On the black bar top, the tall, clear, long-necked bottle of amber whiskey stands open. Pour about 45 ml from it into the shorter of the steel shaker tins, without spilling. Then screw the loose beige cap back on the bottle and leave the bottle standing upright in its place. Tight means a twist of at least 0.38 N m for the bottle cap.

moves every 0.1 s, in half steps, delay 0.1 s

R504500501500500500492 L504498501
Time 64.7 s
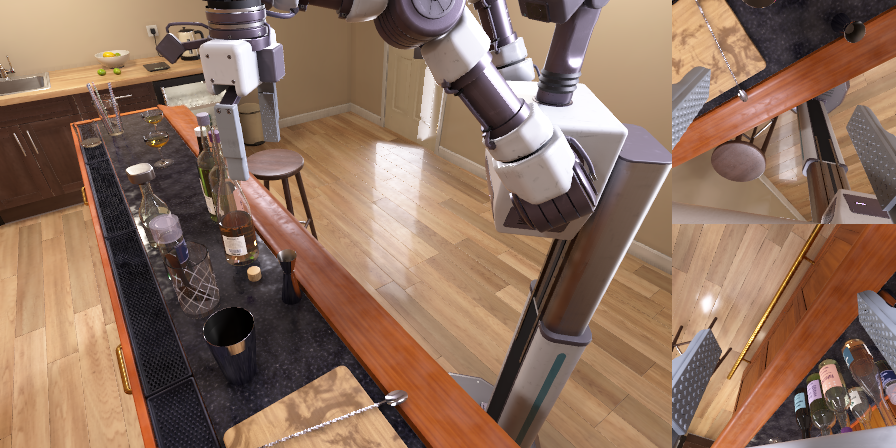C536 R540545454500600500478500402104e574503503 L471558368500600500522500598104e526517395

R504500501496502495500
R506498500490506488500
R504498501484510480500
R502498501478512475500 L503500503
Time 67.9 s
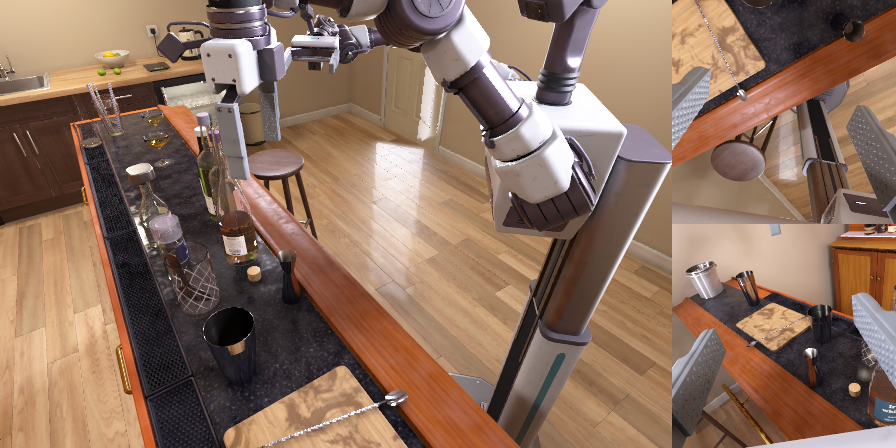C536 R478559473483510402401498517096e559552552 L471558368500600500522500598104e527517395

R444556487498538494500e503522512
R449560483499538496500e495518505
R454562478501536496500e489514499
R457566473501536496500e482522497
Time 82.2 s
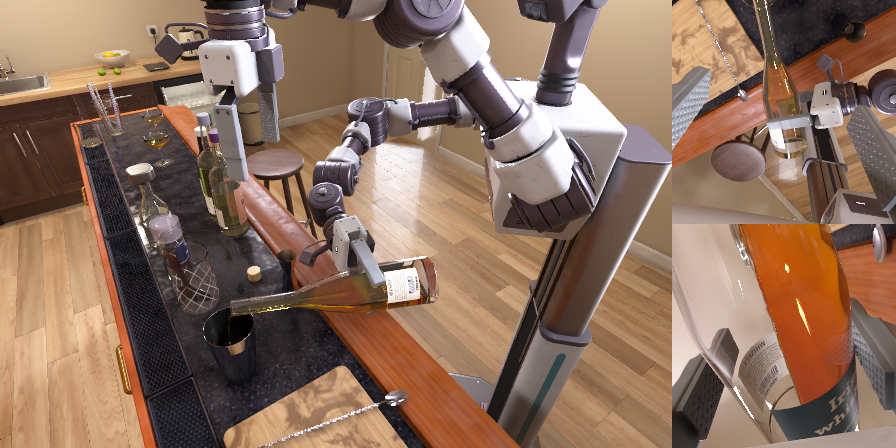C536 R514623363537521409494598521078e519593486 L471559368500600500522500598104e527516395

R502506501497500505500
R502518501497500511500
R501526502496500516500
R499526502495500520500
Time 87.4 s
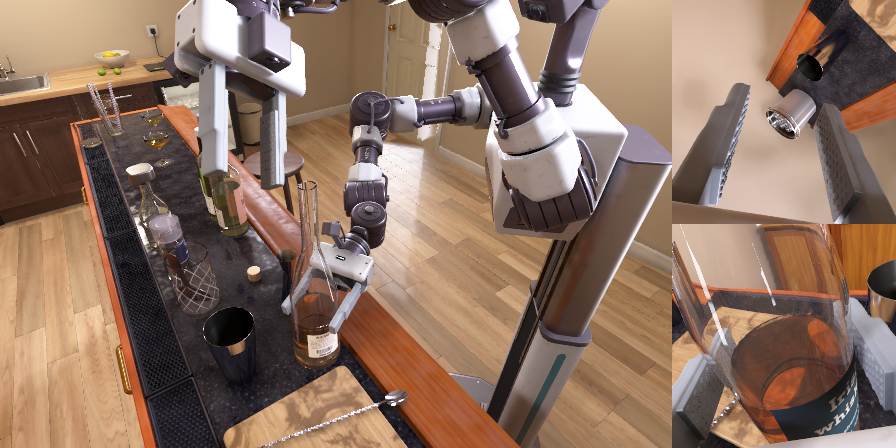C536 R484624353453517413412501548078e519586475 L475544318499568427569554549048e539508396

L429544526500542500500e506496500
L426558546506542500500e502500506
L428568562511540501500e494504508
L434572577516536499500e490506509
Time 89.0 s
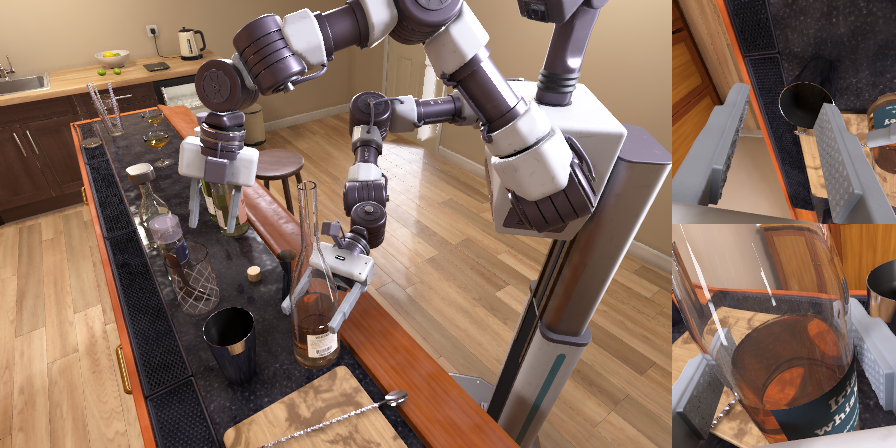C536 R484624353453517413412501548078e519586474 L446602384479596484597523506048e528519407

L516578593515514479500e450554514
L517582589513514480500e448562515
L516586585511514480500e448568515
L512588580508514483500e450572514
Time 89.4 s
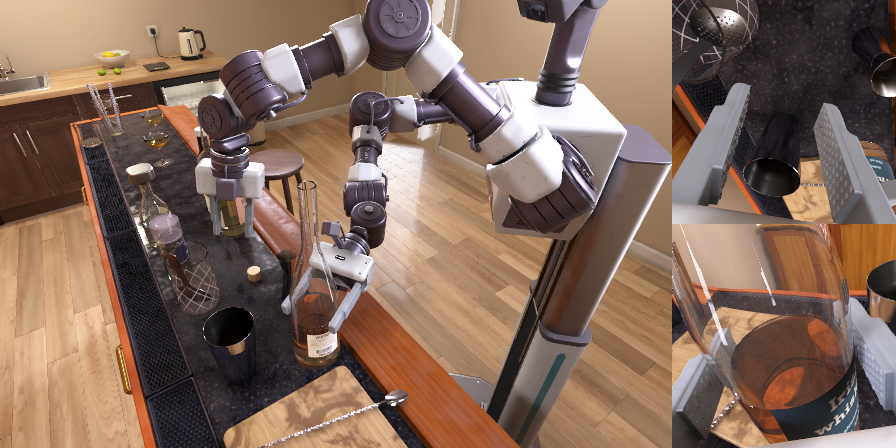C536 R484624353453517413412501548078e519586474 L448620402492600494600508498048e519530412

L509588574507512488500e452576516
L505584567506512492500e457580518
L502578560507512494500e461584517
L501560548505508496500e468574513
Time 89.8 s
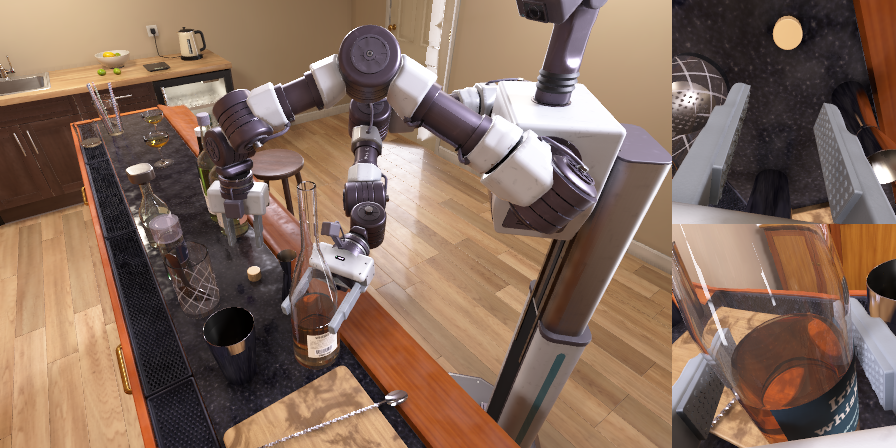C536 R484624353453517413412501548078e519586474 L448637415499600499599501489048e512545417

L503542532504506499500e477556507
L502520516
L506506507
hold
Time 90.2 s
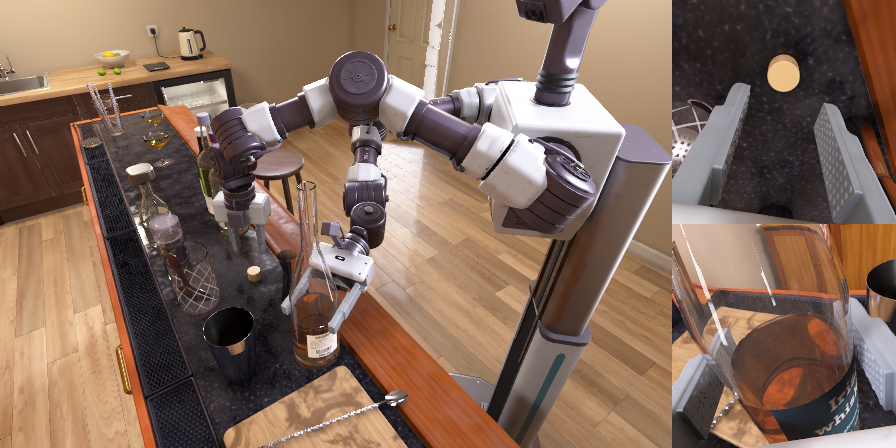C536 R484624353453517413412501548078e519586474 L448644420500600500599500486048e510552420

hold
hold
hold
hold
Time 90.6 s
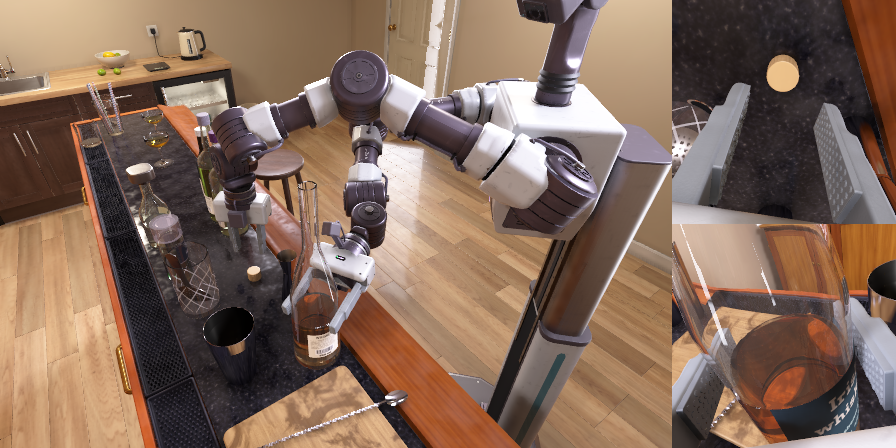C536 R484624353453517413412500548078e519586474 L448643420500600501599500486048e510552420

L507496504
L509494504
hold
hold
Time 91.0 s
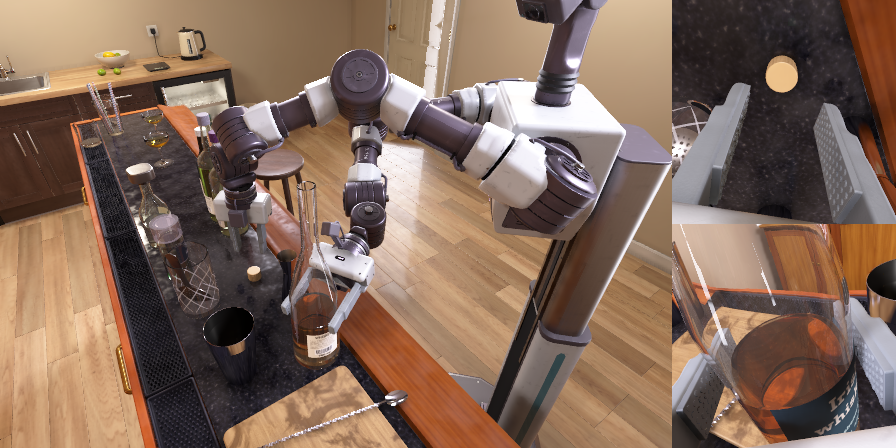C536 R484624353453517413412501548078e519586474 L448643420500600501599500486048e511551420

hold
hold
L504514501
L504530501e483538499
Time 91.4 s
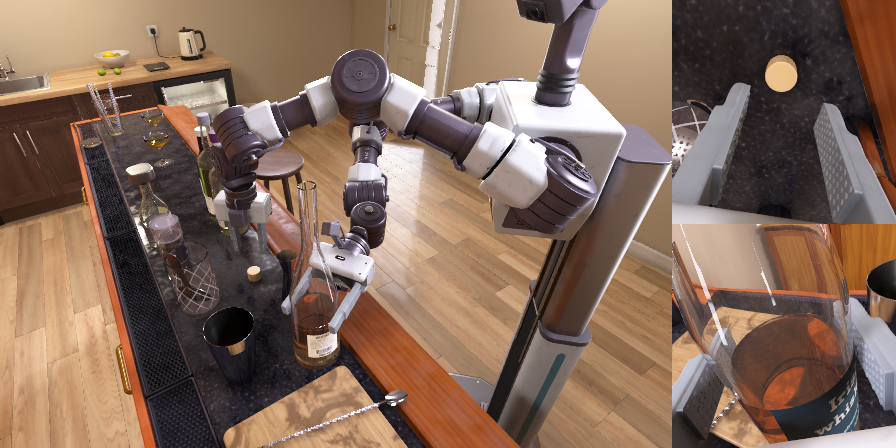C536 R484624353453517413412501548078e519586474 L448644420500600501599500486048e510552420

L504548501
L504558499
L504562499
L504558501
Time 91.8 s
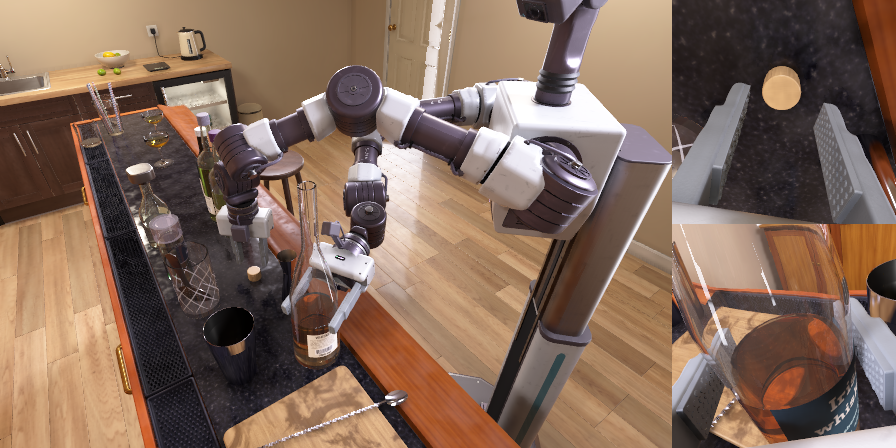C536 R484624353453517413412501548078e519586474 L448656419500600501599500486048e508560422

L505546503
L505532503
L504514501
hold
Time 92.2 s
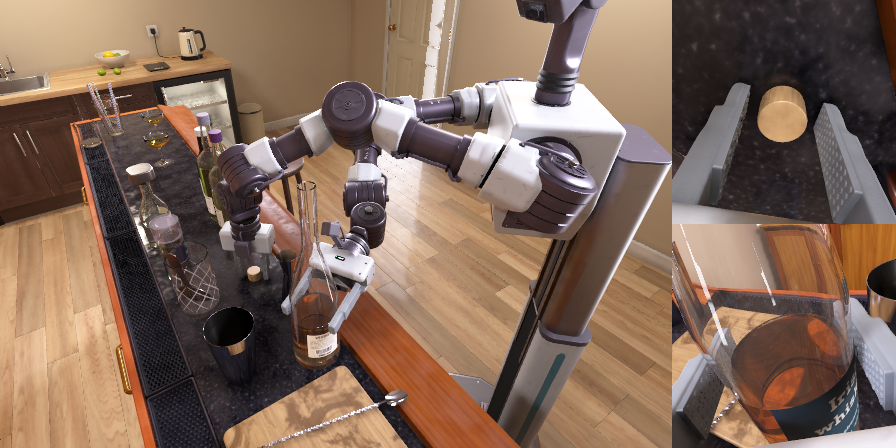C536 R484624353453517413412501548078e519586474 L448663419500600501599500486048e507565422

hold
hold
hold
hold
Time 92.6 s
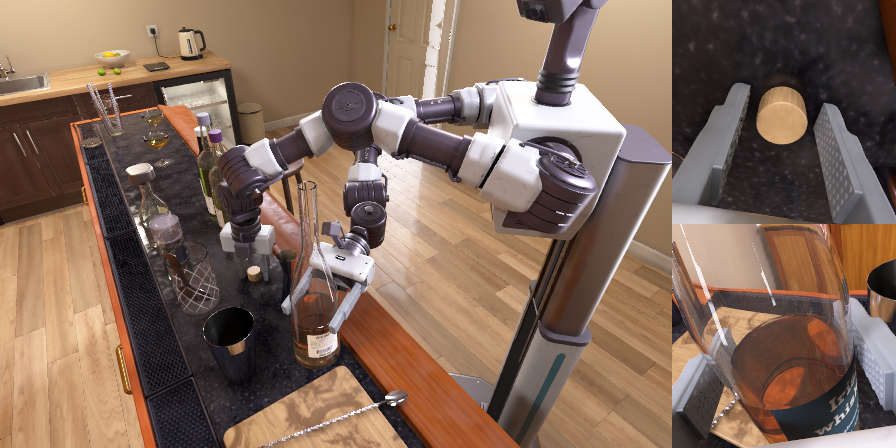C536 R484624353453517413412500548078e519586474 L448663419500600501599500487048e507565422

L505498503500500500460
L505498503500500500460
L507498502500500500460
L506496500498500501460
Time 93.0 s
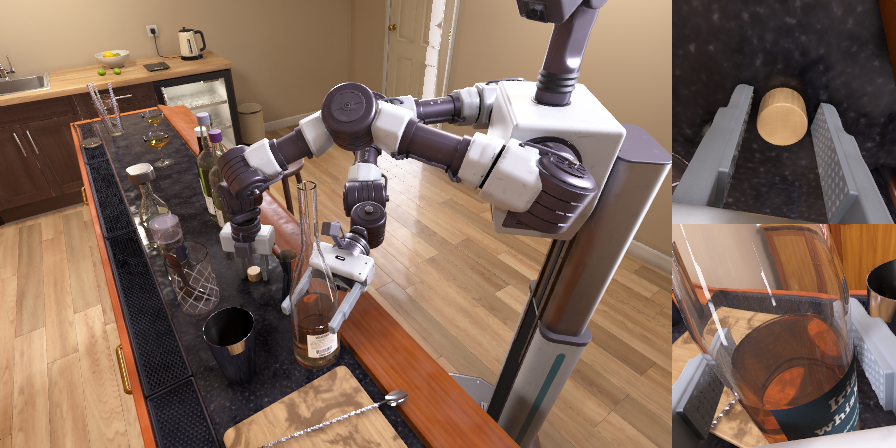C536 R484624353453517413412501548078e519586474 L448664419500600501599500487035e507565422

L504496501498500501465
hold
hold
hold
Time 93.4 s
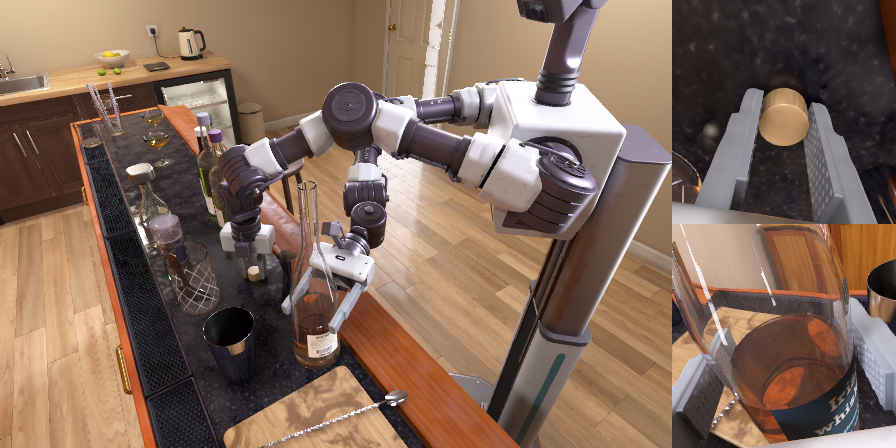C536 R484624353453517413412501548078e519586474 L448663419500600500599500487030e507565422

hold
hold
L507478502
L507454502
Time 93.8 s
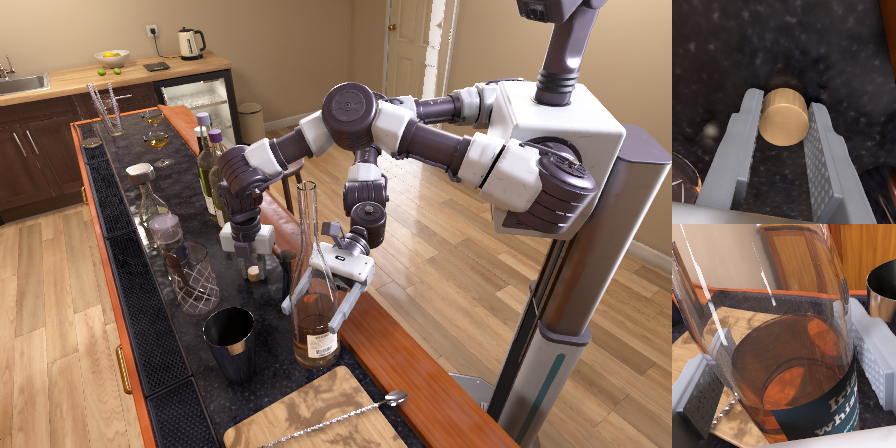C536 R484624353453517413412501548078e519586474 L448662419500600500599500487029e507564422

L507426502
L508410500
L512398490500496500500
L517394479500492500500
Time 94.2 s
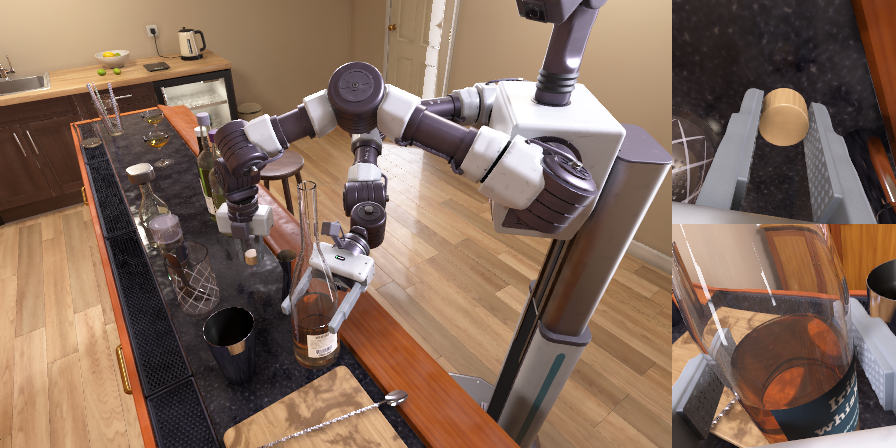C536 R484624353453517413412501548078e519586474 L449645418499600500599501488029e510553422

L522396469500490500500
L528398461499486498500
L531402456499484498500
L533402453499484498500
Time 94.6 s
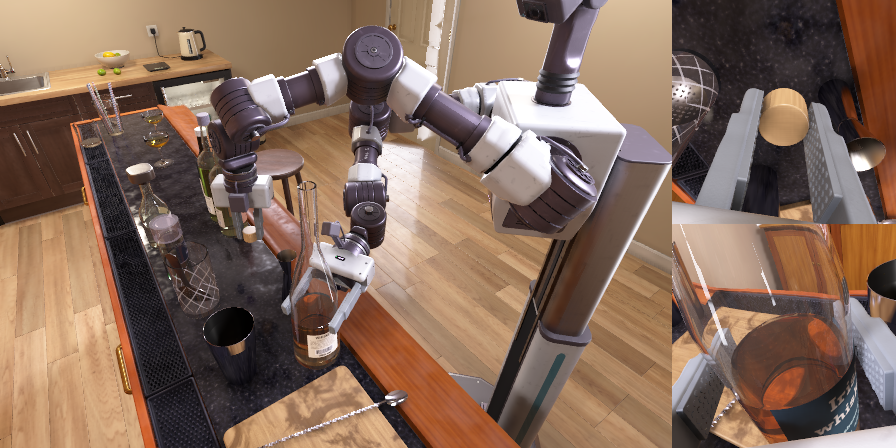C536 R484624353453517413412501548078e519586474 L453624410499600500600501497029e516539418

L533404455500484500500
L531404456500484500500
L531402454500484500500
L533404453499484498500e524446437
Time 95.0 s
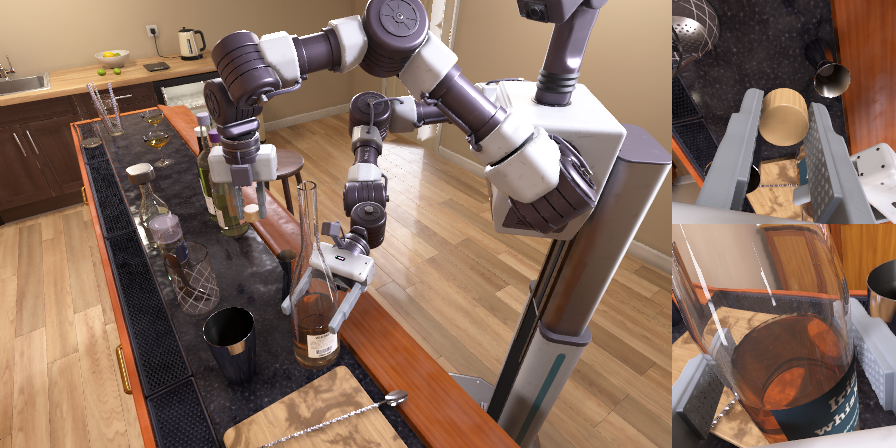C536 R484624353453517413412501548078e519586474 L458605401499600500600501508029e522526411

L533404453499484498500e527446432
L533404455500484500500e527450428
L533402453500484500500e532452422
L536406452500484500500e533458418
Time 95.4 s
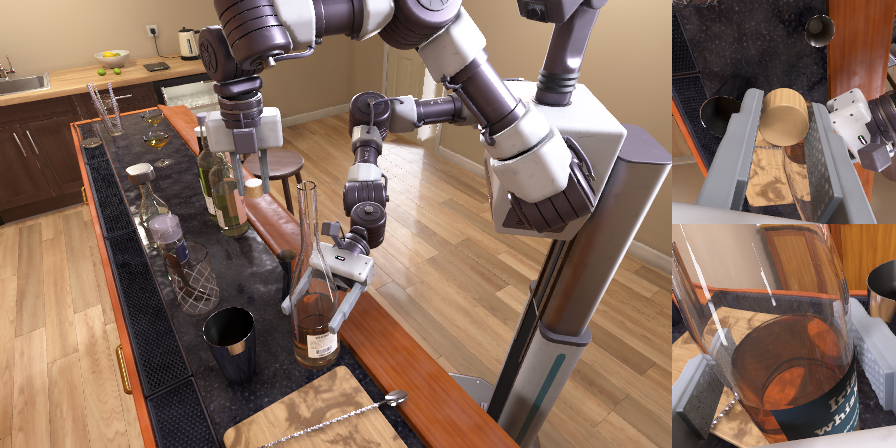C536 R484624353453517413412501548078e519586474 L464585390500600500598500520029e530515398

L544414448500486500500e535462424
L552424442500488500500
L560438433499488498500
L567450429499490498500
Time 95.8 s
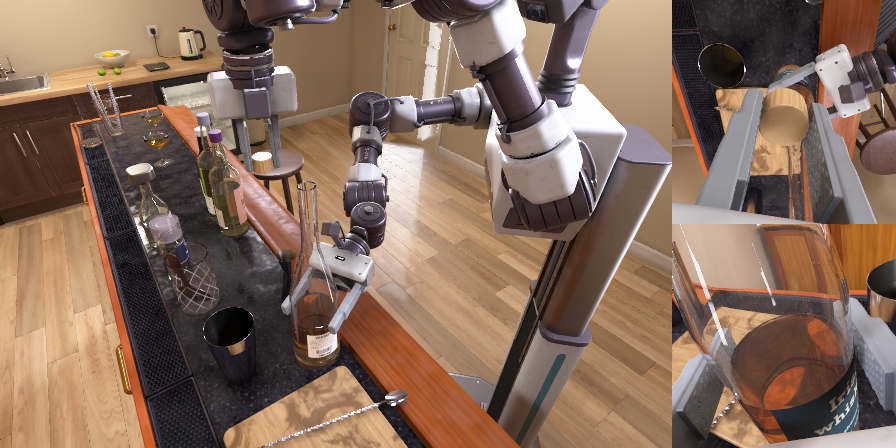C536 R484624353453517413412501548078e519586474 L473569378500600501596500529029e540506386

L569456428498492499500
L570458432498492501500
L559466444500492500500
L548472455500488500500
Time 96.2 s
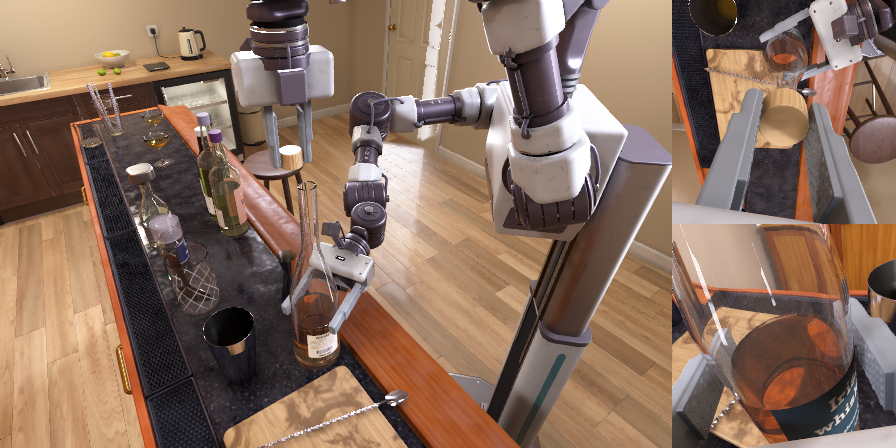C536 R484624353453517413412500548078e519586475 L486561363499600501594500535029e550501380

L528484475499454498500
L512494492499422498500
L503498503498436501500
L504498505498472501500
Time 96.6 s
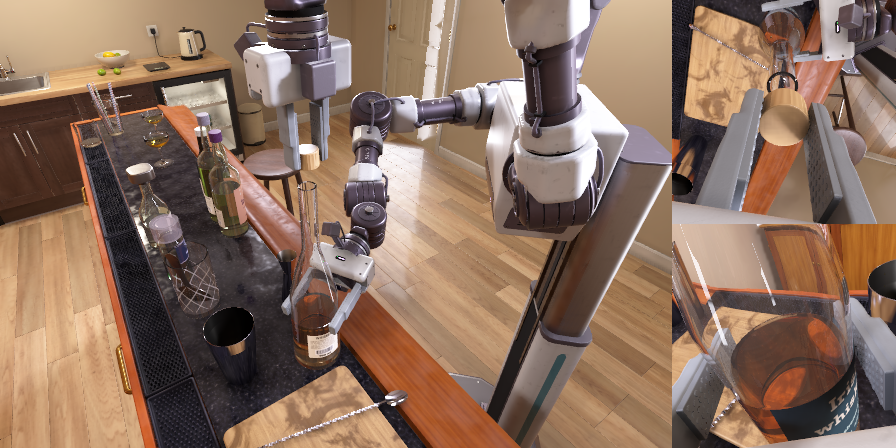C536 R484624353453517413412501548078e519586475 L488559359500600501573500568029e555499379

hold
hold
hold
hold
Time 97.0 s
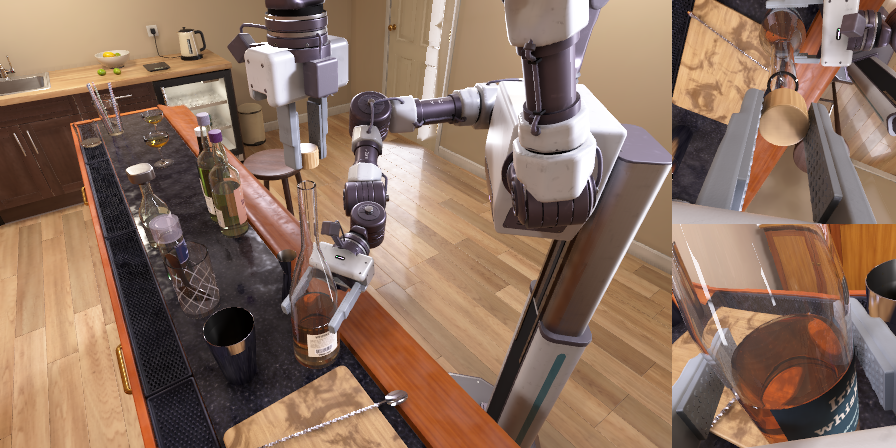C536 R484624353453517413412501548078e519586475 L488559360500600500572500569029e555499379

L503510503
L502522506
L502524506
L504520505
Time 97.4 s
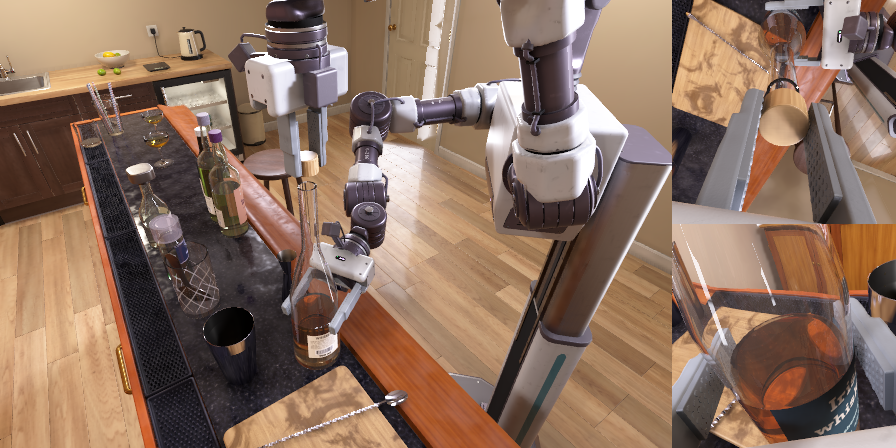C536 R484624353453517413412501548078e519586475 L488563360500600500572500569029e554500382

L505516503
L505512503
L505510503
L505510503
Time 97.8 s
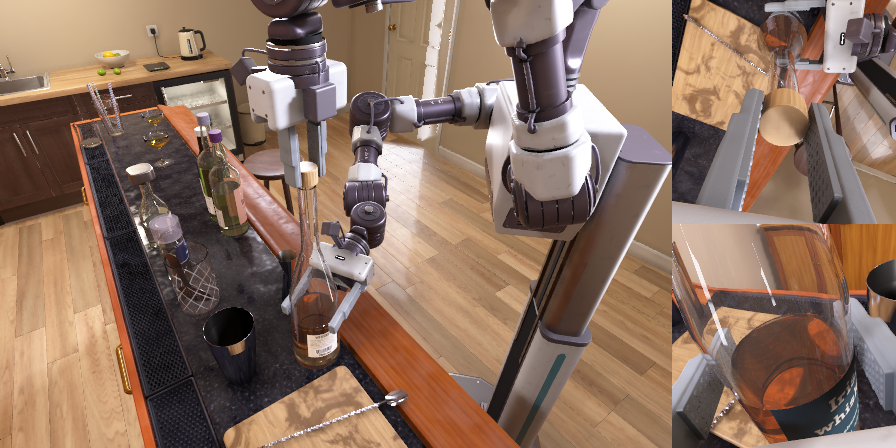C536 R484624353453517413412500548078e519586475 L488566360500600500572500569029e552500385

L505512503
L505514503
L505514503
L505514503
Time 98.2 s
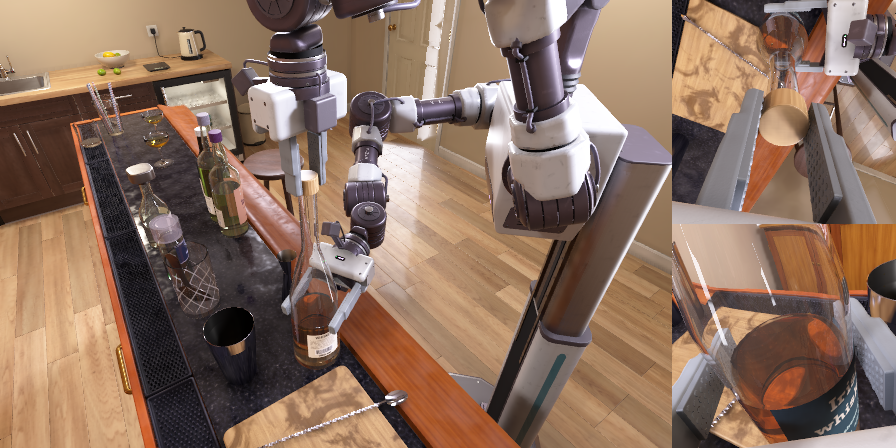C536 R484624353453517413412501548078e519586475 L488570360500600500572500569029e551501388

L505514503
L507512502
R505490503499500502500 L507508504
hold
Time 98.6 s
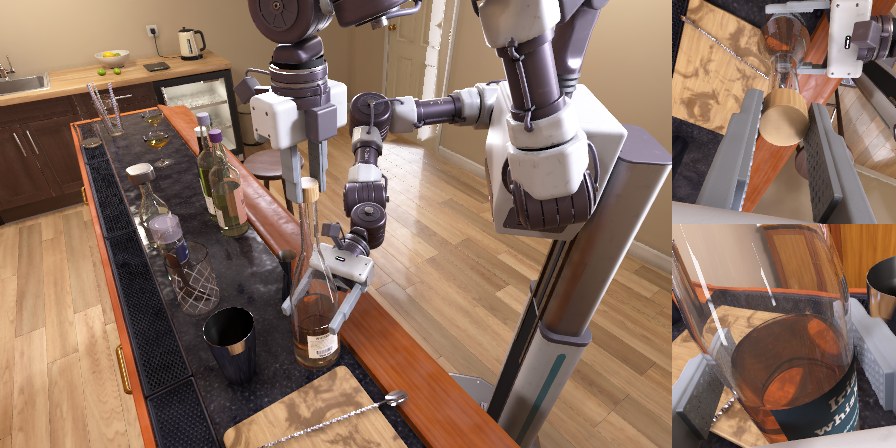C536 R484625353453517413412500548078e519586475 L488572360500600500572500569029e550502390

hold
hold
R502488501499498502500 L505506503500546500500
R504488501499496502500 L505506505500592500500
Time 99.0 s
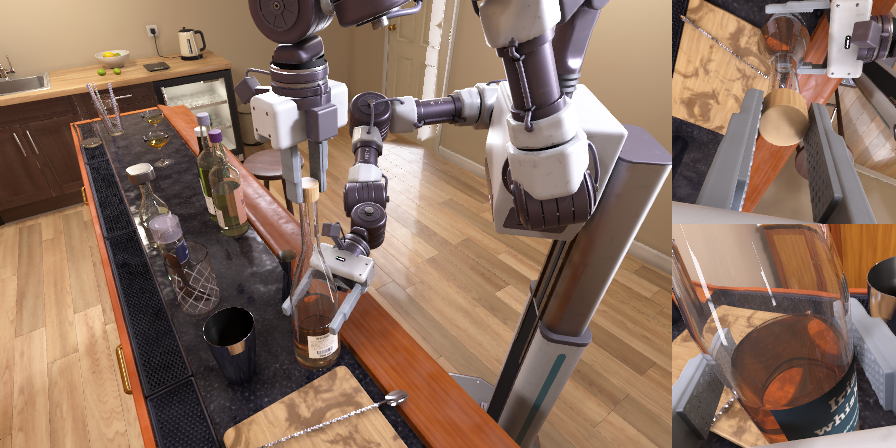C536 R484625353453517413412500547078e519586475 L488571360499600500579501561029e550502391

R505488503498492501500 L505506505499616498500
R507488502498488501500 L504506505499618498500
R507488502498486501500 L504506505499616498500e477510500
R509488502496482501500 L505508503499618498500e487506497
